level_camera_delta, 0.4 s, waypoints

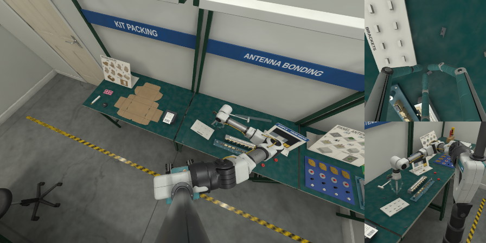R 326 1102 455, 0 100 -1, 96 0 28, 15, tips 0 -14 200, 12 7 199, -12 7 200. Base. Camera 1160, -1 91 41, 100 1 0

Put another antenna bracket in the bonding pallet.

R472511589501526499501t500500500i500500500m500500500 B500500500
